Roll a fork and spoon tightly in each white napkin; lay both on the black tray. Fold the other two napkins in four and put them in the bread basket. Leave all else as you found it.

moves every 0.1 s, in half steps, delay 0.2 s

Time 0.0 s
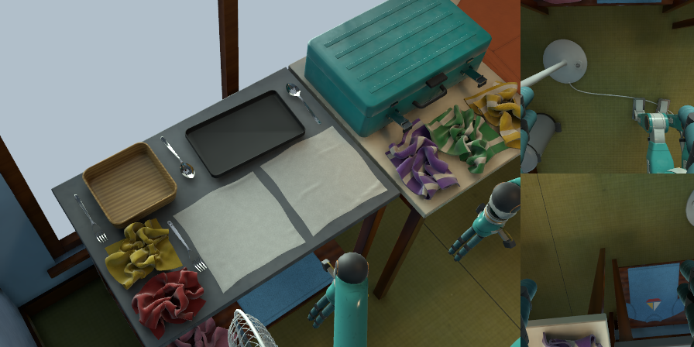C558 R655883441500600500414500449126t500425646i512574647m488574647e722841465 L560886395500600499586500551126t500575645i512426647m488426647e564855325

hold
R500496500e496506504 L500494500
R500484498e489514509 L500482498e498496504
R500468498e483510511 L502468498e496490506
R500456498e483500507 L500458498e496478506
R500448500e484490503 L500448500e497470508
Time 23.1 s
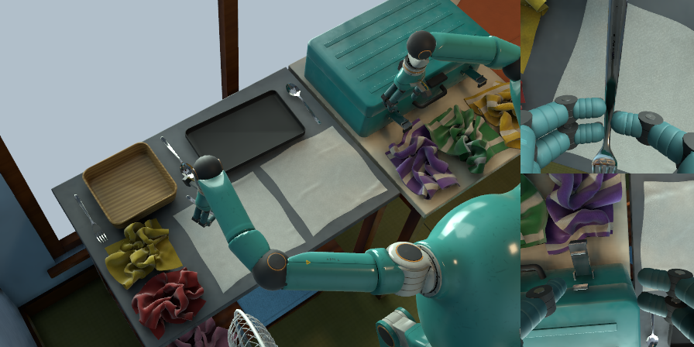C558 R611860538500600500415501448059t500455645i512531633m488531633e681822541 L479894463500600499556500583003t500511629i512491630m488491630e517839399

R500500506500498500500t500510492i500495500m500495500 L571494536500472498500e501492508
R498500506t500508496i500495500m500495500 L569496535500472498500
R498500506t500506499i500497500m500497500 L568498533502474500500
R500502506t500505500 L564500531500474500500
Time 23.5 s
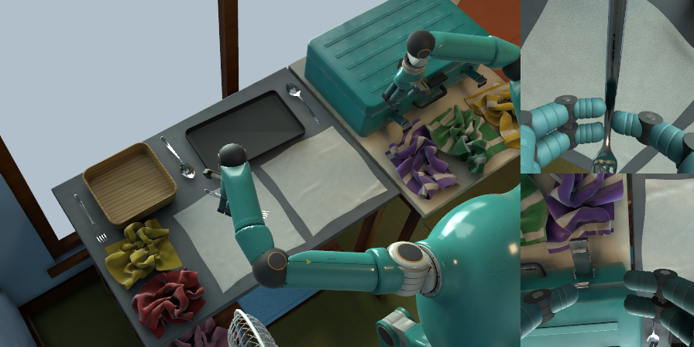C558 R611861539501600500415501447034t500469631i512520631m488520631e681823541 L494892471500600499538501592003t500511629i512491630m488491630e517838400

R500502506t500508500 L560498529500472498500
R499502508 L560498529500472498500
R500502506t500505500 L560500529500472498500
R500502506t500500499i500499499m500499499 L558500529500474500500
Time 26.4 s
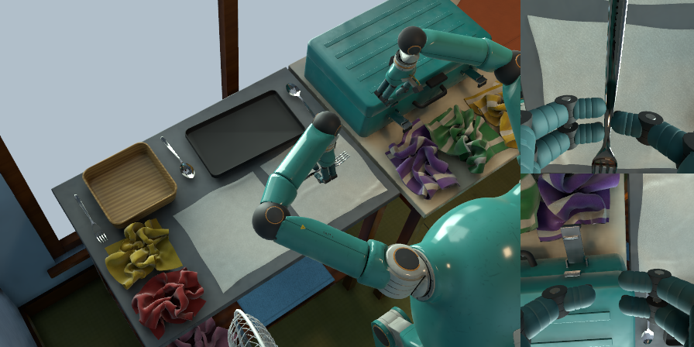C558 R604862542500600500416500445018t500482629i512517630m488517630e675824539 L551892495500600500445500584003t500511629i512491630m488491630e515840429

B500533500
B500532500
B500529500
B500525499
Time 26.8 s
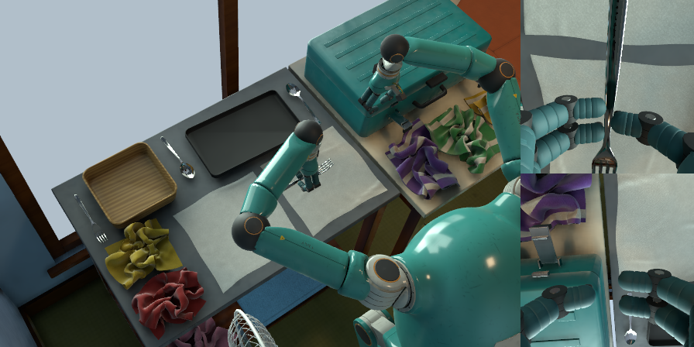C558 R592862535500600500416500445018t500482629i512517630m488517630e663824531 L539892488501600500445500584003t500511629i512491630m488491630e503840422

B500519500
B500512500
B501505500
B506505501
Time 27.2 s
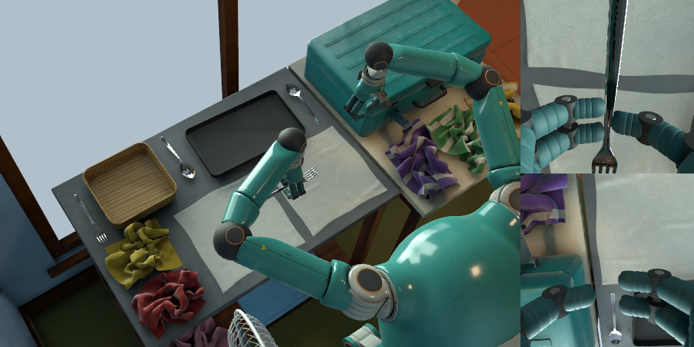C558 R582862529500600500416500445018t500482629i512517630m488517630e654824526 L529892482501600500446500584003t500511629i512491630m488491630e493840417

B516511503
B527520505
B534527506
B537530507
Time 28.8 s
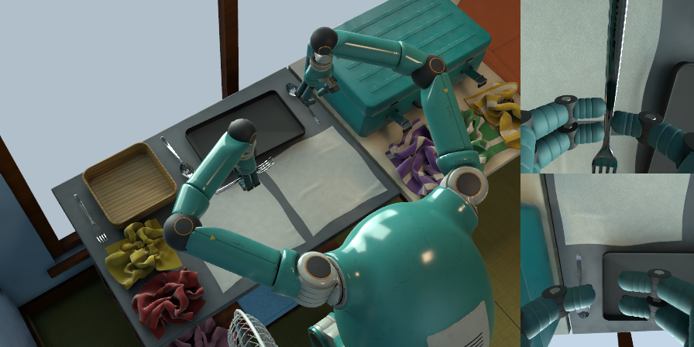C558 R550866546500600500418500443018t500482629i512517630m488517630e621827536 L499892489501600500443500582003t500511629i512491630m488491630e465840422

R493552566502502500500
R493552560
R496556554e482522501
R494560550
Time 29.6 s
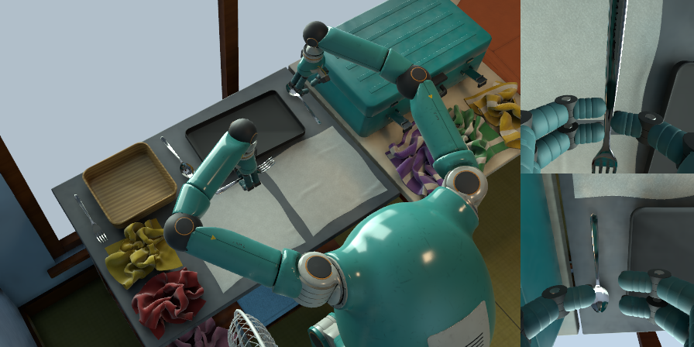C558 R548889572500600500417500444018t500482629i512517630m488517630e613839537 L499892489501600500443500582003t500511629i512491630m488491630e465840422

R496562524
R497546516
R497526508
hold
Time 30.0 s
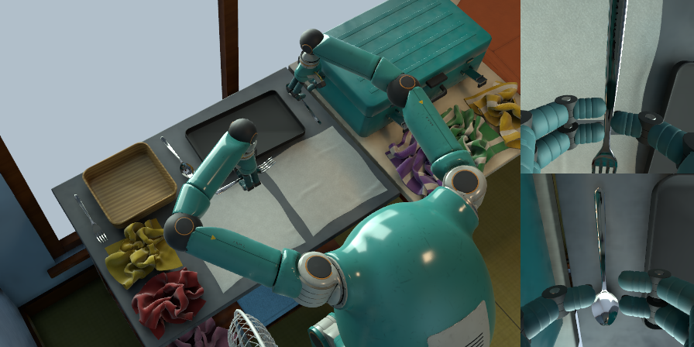C558 R547903579500600500417500444018t500482629i512517630m488517630e608847536 L499892489501600500443500582003t500511629i512491630m488491630e465840422

hold
hold
R500514504500502500500
R499528508
R499536508500502500500
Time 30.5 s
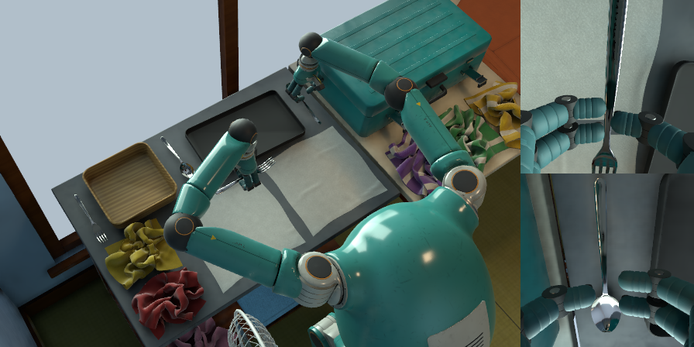C558 R547907580500600500417500444018t500482629i512517630m488517630e607849536 L499892489501600500443500582003t500511629i512491630m488491630e465840422

R500536506500502502500
R500536502
R500534500
R500520500
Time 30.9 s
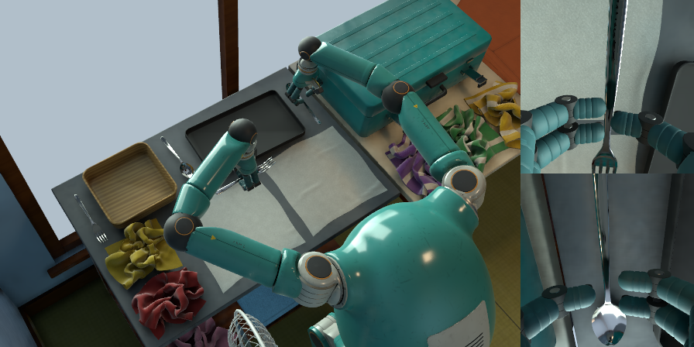C558 R547913581500600500416500445018t500482629i512517630m488517630e606853535 L499892489501600500443500582003t500511629i512491630m488491630e465840422

hold
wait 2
R500502500
R500504500
R500508498
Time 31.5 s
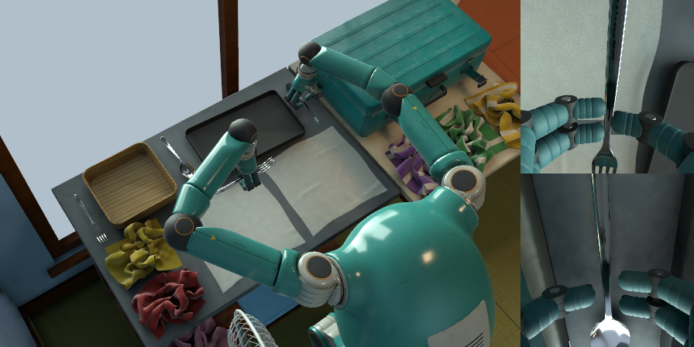C558 R547918581499600500416499445018t500482629i512517630m488517630e606856535 L499892489501600500443500582003t500511629i512491630m488491630e465840422

R500508498500502498500
R500508500
R500508500
R500508500
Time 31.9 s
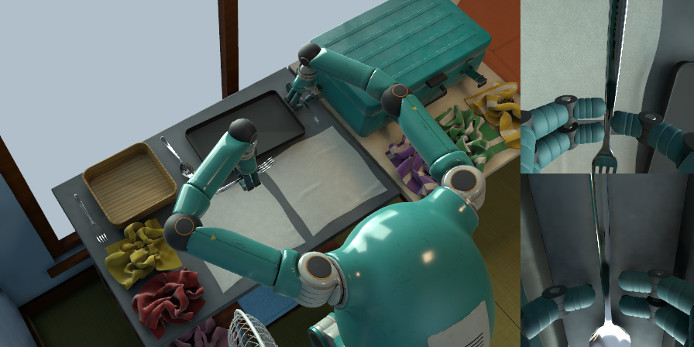C558 R547920581500600500416500446018t500482629i512517630m488517630e606856535 L499892489501600500443500582003t500511629i512491630m488491630e465840422

R500506500
R500508500
R500500500
hold
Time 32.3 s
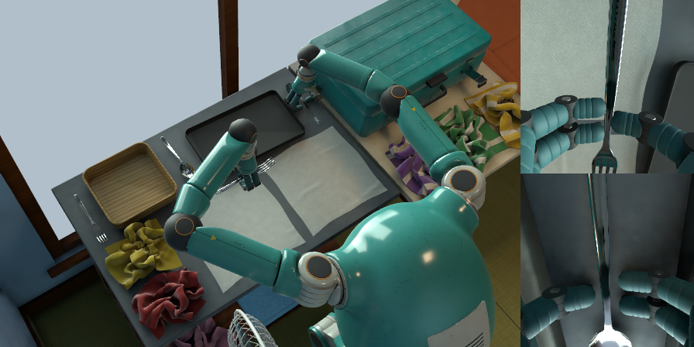C558 R547921581500600500416500446018t500482629i512517630m488517630e605857535 L499892489501600500443500582003t500511629i512491630m488491630e465840422

hold
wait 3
Rt500505500i500495500m500495500
R500502502
Rt500505500
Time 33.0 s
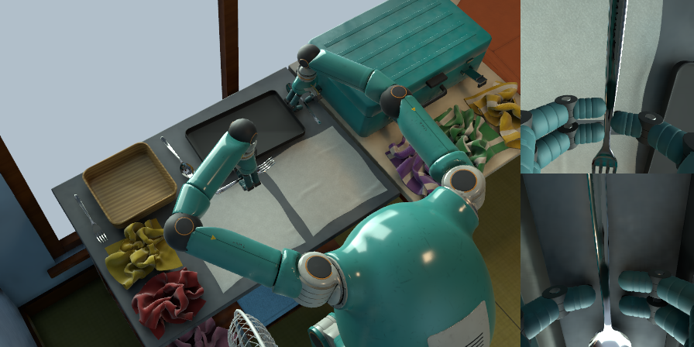C558 R547921581500600500416500446018t500482629i512517630m488517630e605857535 L499892489501600500443500582003t500511629i512491630m488491630e465840422

R500502500t500503500i500495500m500495500
Rt500503500i500495500m500495500
R500504500
Rt500503500i500495500m500495500
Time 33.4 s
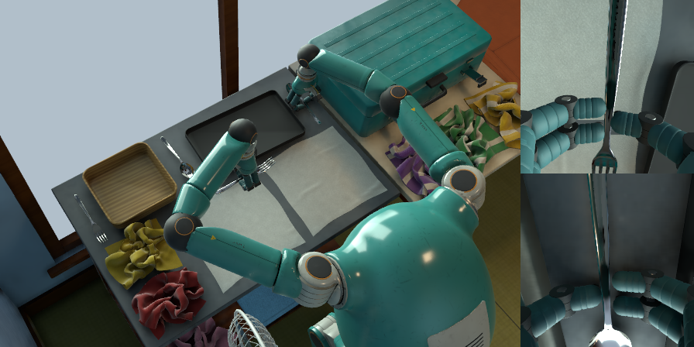C558 R547921581500600500416500446007t500487629i512511630m488511630e605857535 L499892489501600500443500582003t500511629i512491630m488491630e465840422

Rt500504500i500496500m500495500
Ri500496500
Rt500500499i500500499m500500499
R500502500t500503498i500497499m500498499
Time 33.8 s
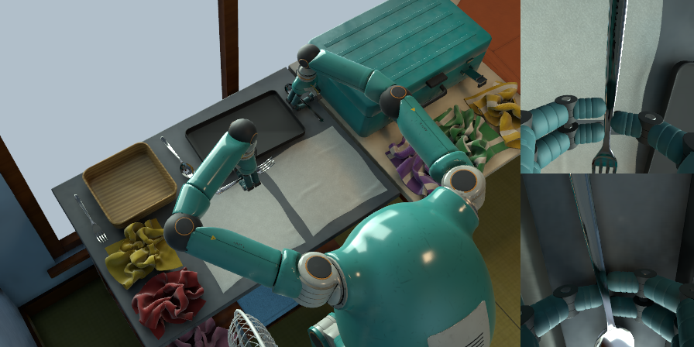C558 R547921581500600500416500446000t500491629i512506630m488506630e605857535 L499892489501600500443500582003t500511629i512491630m488491630e465840422

Rt500505497i500495498m500496498
hold
R500502500
Rt500504499i500497499m500497499
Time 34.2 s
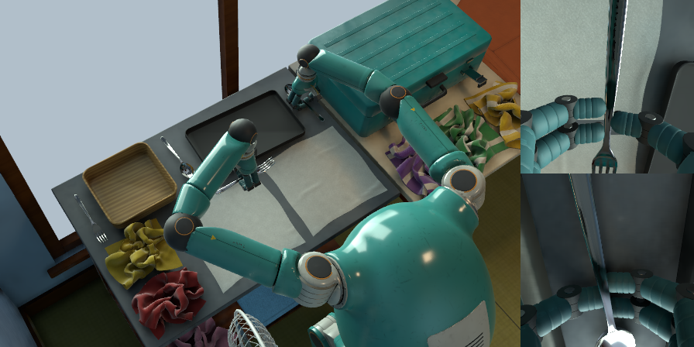C558 R547921581500600500416500446000t500494627i512503629m488503629e605857535 L499892489501600500443500582003t500511629i512491630m488491630e465840422

R500504500m500497499
hold
Ri500497499m500497499
hold
hold
R502502500t500504498
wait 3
R500494500
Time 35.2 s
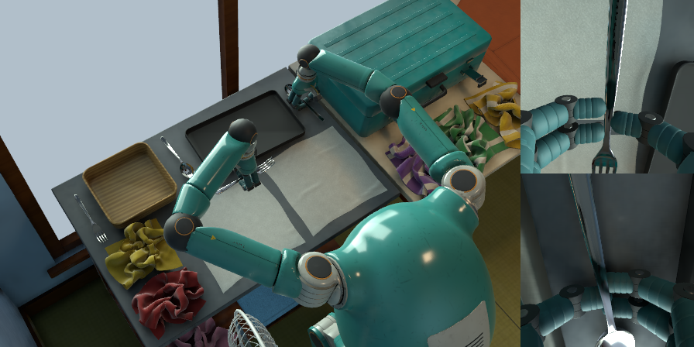C558 R547921581500600500416500446000t500495628i512502629m488502629e605857535 L499892489501600500443500582003t500511629i512491630m488491630e465840422

R500490500
R500484500i500496498
R500484500
R500482500
R500482500
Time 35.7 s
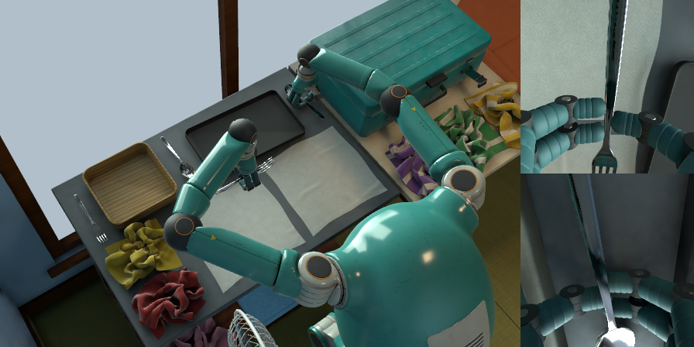C558 R547919581500600500416500446000t500495628i512503629m488502629e605856535 L499892489501600500443500582003t500511629i512491630m488491630e465840422

R500484500
R500484500
R500484500i500497499
R500484500
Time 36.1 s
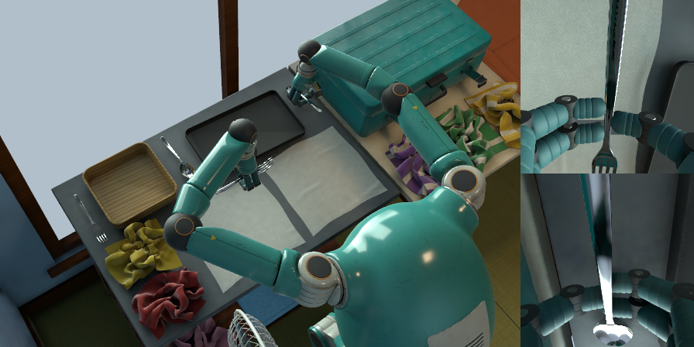C558 R547916581500600500416500446000t500495628i512502629m488503630e606855535 L499892489501600500443500582003t500511629i512491630m488491630e465840422

R500490500t500502499i500498499m500498499
Rt500501500i500499500m500499500
hold
Rt500501500
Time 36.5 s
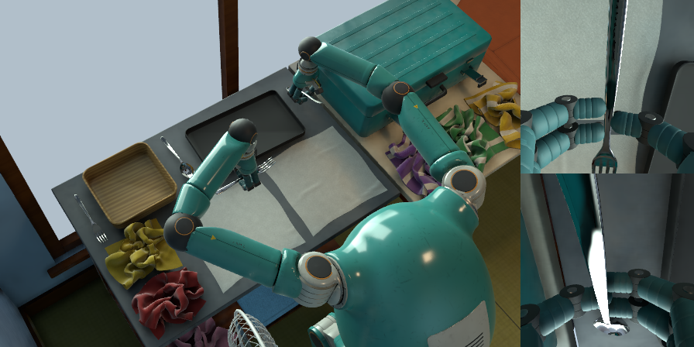C558 R547913581500600500416500446000t500495628i512502630m488503630e606853535 L499892489501600500443500582003t500511629i512491630m488491630e465840422

Ri500500499m500499499
R500506500
R500512500
R500518500500498500500i500499499
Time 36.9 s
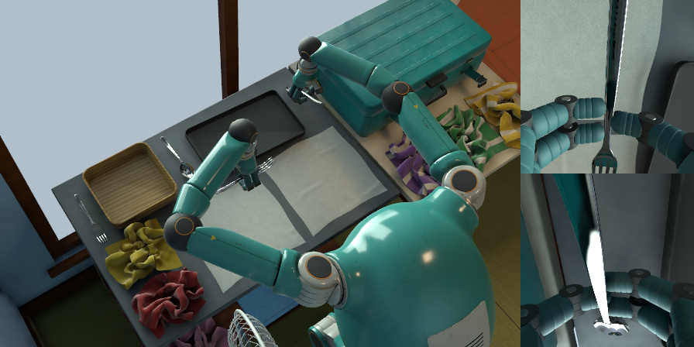C558 R547913581500600500416500446000t500494629i512503630m488503630e606853535 L499892489501600500443500582003t500511629i512491630m488491630e465840422

R498520500
R498522500
R500522500
R500520500498500500500t500502499i500498499
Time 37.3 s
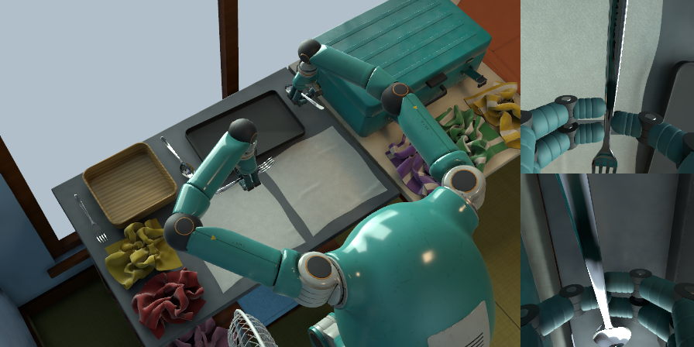C558 R547916581500600500416500445000t500494629i512504630m488503630e605855535 L499892489501600500443500582003t500511629i512491630m488491630e465840422

R500514500t500502498m500498499
Rt500503498i500497499
Rt500503498m500497499
R500500500t500504498i500497498m500497498
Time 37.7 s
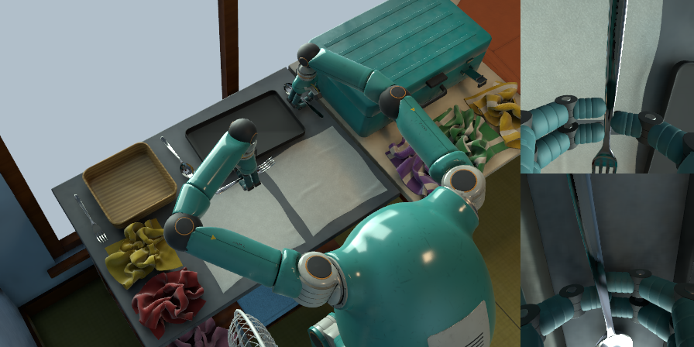C558 R547920581500600499416500445000t500495629i512503630m488503630e604857535 L499892489501600500443500582003t500511629i512491630m488491630e465840422

Ri500497498
Rt500501500i500499500m500499500
Rt500499500i500500501m500501500
Ri500501500
Rt500495500i500505500m500505500
Rt500491501i500510500m500510500
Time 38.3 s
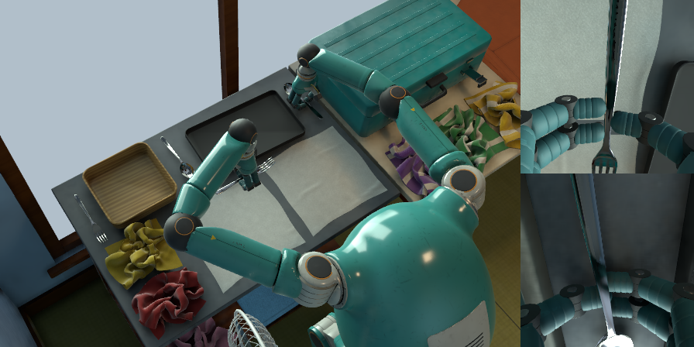C558 R547920581500600499416500445000t500495629i512503630m488503630e605857535 L499892489501600500443500582003t500511629i512491630m488491630e465840422

Rt500490500i500512500m500512500
Rt500492500
Rt500496500
hold
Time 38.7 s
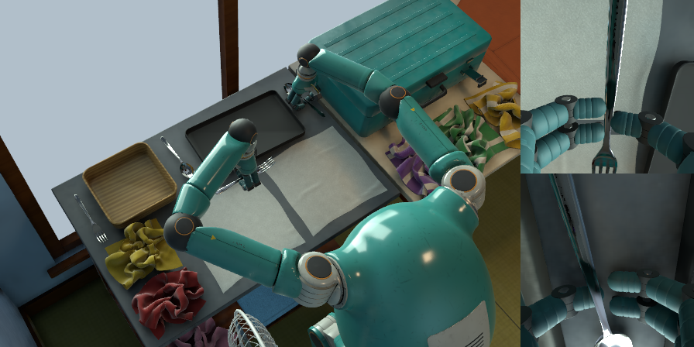C558 R547920581500600499416500445007t500487630i512511630m488511630e605857535 L499892489501600500443500582003t500511629i512491630m488491630e465840422

hold
hold
hold
hold
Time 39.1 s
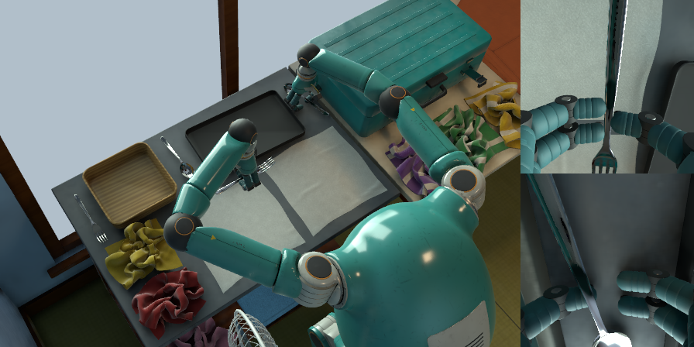C558 R547920581500600499416500445016t500483630i512516630m488516630e605857535 L499892489501600500443500582003t500511629i512491630m488491630e465840422

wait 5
R498494498
R498490498
R496484498
R496482498
R494480496502500500500
R496482496
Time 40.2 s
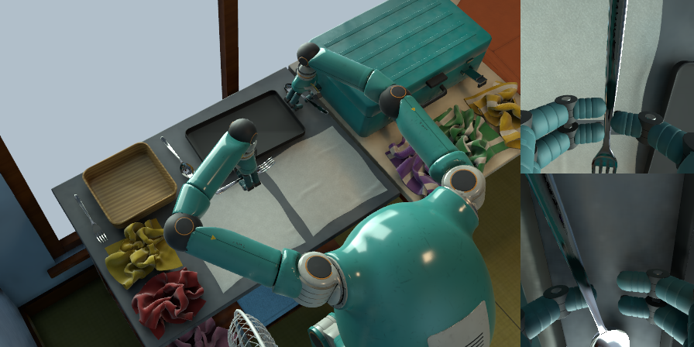C558 R546919581500600499416500445016t500483630i512516630m488516630e604857535 L499892489501600500443500582003t500511629i512491630m488491630e465840422

R496484498
R498488500
hold
hold
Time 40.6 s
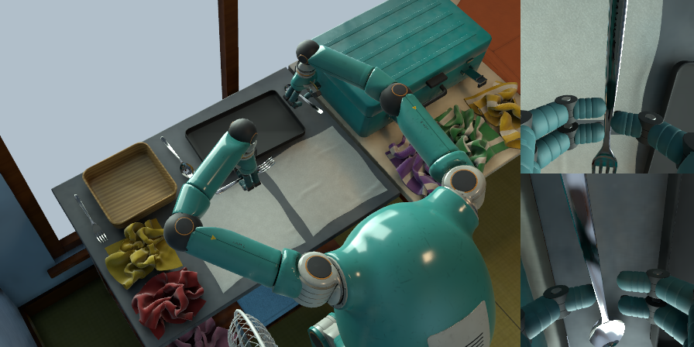C558 R545915580500600500416500445016t500483630i512516630m488516630e605855535 L499892489501600500443500582003t500511629i512491630m488491630e465840422

R500500500
hold
hold
Rt500500504
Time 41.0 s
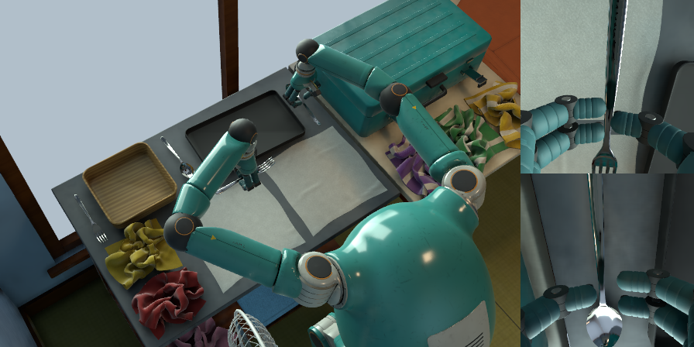C558 R545914580500600500416500445016t500483630i512516630m488516630e604854535 L499892489501600500443500582003t500511629i512491630m488491630e465840422

hold
Rt500499504
Rt500498503
hold
Rt500499502
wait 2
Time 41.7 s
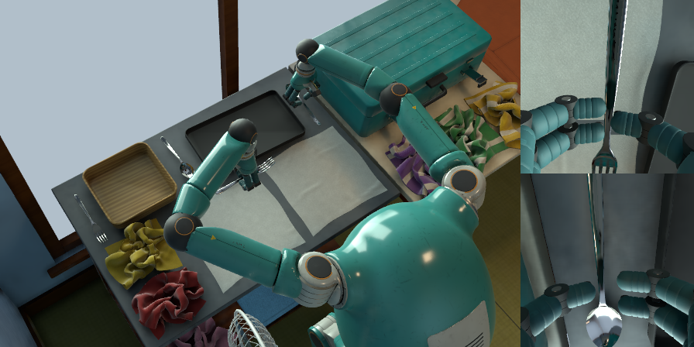C558 R545914580500600500416500445018t500481636i512516630m488516630e604854535 L499892489501600500443500582003t500511629i512491630m488491630e465840422

hold
R502506504t500502493
R506512506
R504516504
R502518502
R500520500
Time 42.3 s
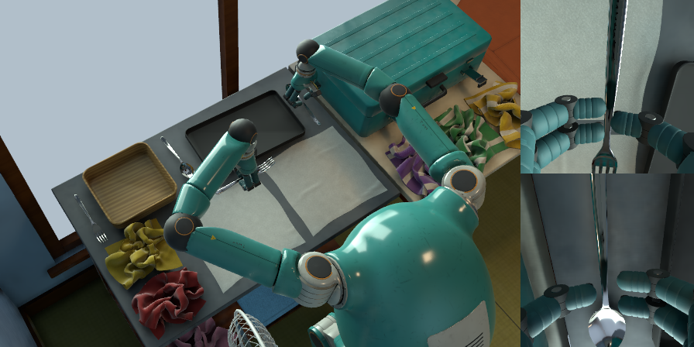C558 R546916581500600500416500445016t500483630i512516630m488516630e604855535 L499892489501600500443500582003t500511629i512491630m488491630e465840422

R500518500
R500510500
hold
hold
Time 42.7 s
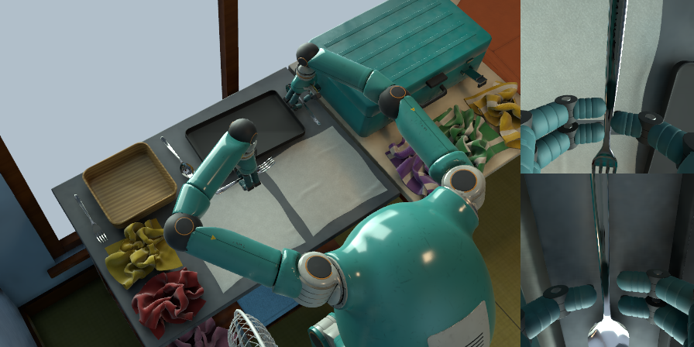C558 R546919581500600500416500445016t500483629i512516630m488516630e604857535 L499892489501600500443500582003t500511629i512491630m488491630e465840422

Rt500504500i500496500m500496500
Ri500495500m500495500
Rt500504500
Rt500504500i500495500m500495500
Ri500495500m500495500
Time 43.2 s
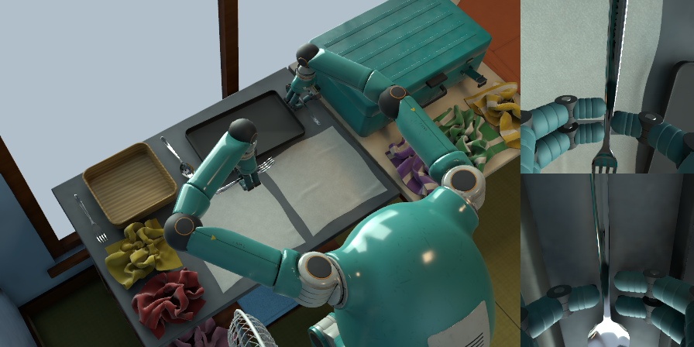C558 R546919581500600500416500445010t500486629i512513630m488513630e604857535 L499892489501600500443500582003t500511629i512491630m488491630e465840422

Rt500503500i500495500m500495500
Rt500498500i500501500m500495500
Rt500500499i500499500m500500499
Rt500502498i500498499m500499499
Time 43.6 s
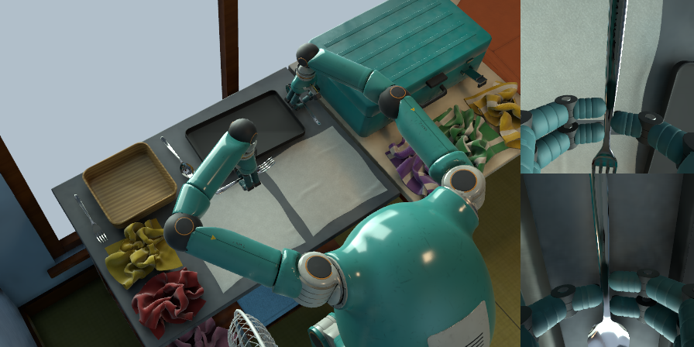C558 R546919581500600500416500445003t500488630i512509631m488508631e604857535 L499892489501600500443500582003t500511629i512491630m488491630e465840422

Rt500506497i500496498m500499498
Rm500497498
Rt500505498i500496498
Rm500496498
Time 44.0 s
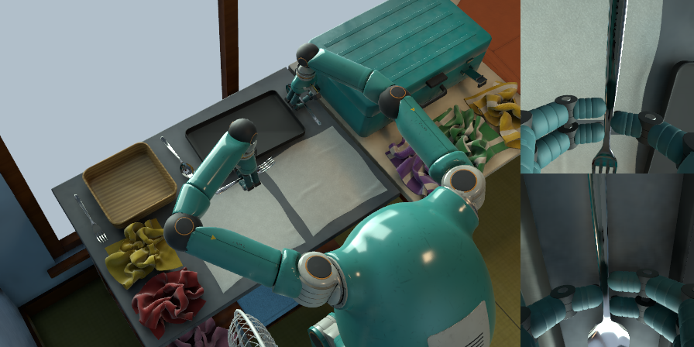C558 R546919581500600500416500445003t500488629i512508631m488508630e604857535 L499892489501600500443500582003t500511629i512491630m488491630e465840422

hold
hold
Ri500496498
hold
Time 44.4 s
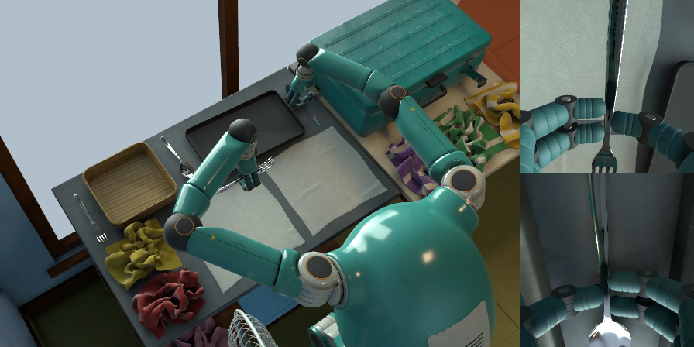C558 R546919581500600500416500445002t500489629i512508630m488508630e604857535 L499892489501600500443500582003t500511629i512491630m488491630e465840422

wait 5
R500492500
R500486500
R500482500
R500482500
R500482500
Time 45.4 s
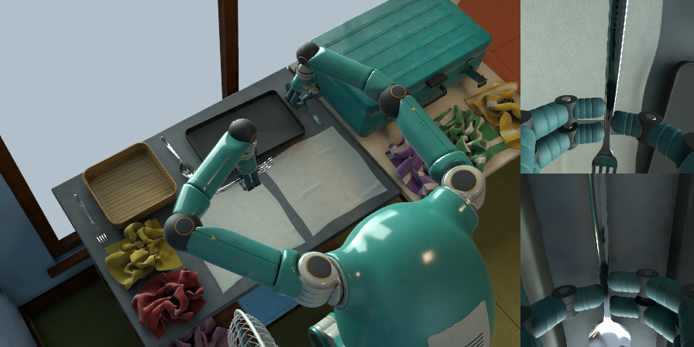C558 R546918581500600500416500445002t500489629i512508630m488508630e604857535 L499892489501600500443500582003t500511629i512491630m488491630e465840422

R500482500
R500482500
R500482500
hold
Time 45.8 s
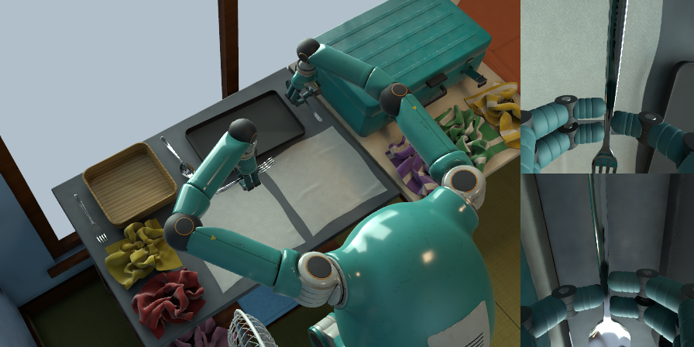C558 R546914581500600500416500445002t500489629i512508630m488508630e604855535 L499892489501600500443500582003t500511629i512491630m488491630e465840422

R500496500
hold
hold
R499486486498506500500e514486503
R498472470498514500500
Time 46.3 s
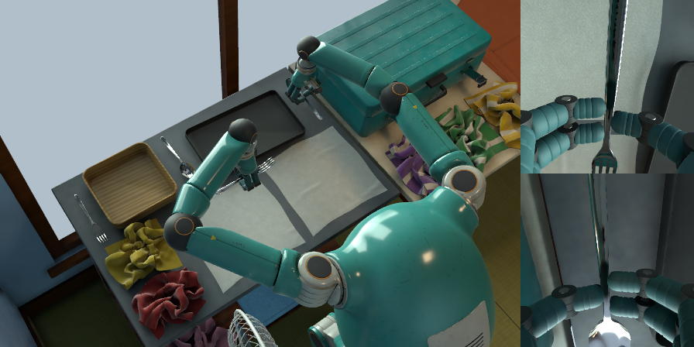C558 R546912581500600500416500445002t500489629i512508630m488508630e604854535 L499892489501600500443500582003t500511629i512491630m488491630e465840422

R497460456500520500500
R496456446500524500500
R498466446498526500500
R502482450498528500500
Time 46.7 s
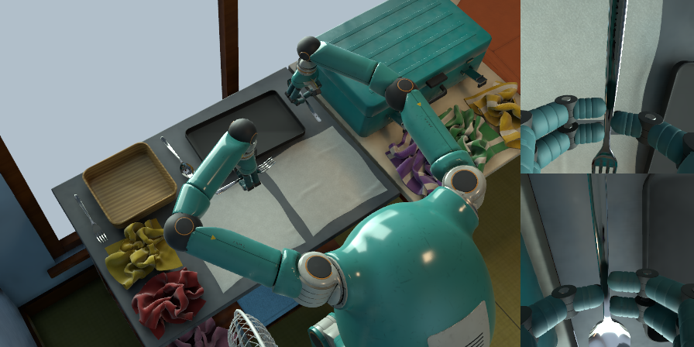C558 R545907575500600500412500453002t500489629i512508630m488508630e609850537 L499892489501600500443500582003t500511629i512491630m488491630e465840422

R504494454498528500500
R503498458498530500500
R501500460498530500500
R501500462500530500500e514492503
